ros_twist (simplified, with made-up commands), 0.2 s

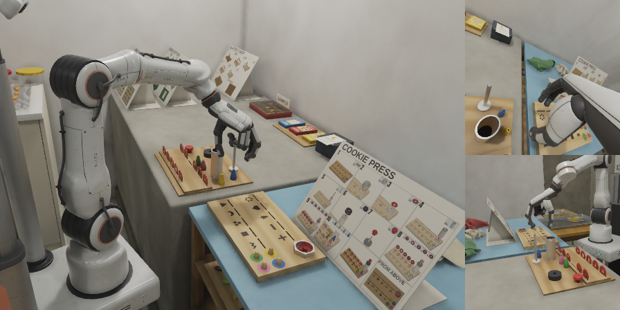R 569 49 977, 0 -1 -100, 69 -73 1, 68, tips 21 22 177, 34 111 178, 9 111 178, -14 57 94, -30 55 84. Base. Camera -196 -792 1520, 60 67 -44, 76 -65 6

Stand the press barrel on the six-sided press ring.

twist: {linear: {x: 0.035, y: 0.227, z: 0.001}, angular: {x: 0.02, y: -0.01, z: 0.21}}
gripper: {position: 0.068}
thumb: {thumb_x: 0.000, thumb_y: 0.000, thumb_z: 0.000}
index: {index_x: 0.000, index_y: 0.000, index_z: 0.000}
middle: {middle_x: 0.000, middle_y: 0.000, middle_z: 0.000}
ring: {ring_x: 0.000, ring_y: 0.000, ring_z: 0.000}
little: {little_x: 0.000, little_y: 0.000, little_z: 0.000}
cmd_vel: {linear: {x: 0.000, y: 0.000}, angular: {z: 0.00}}
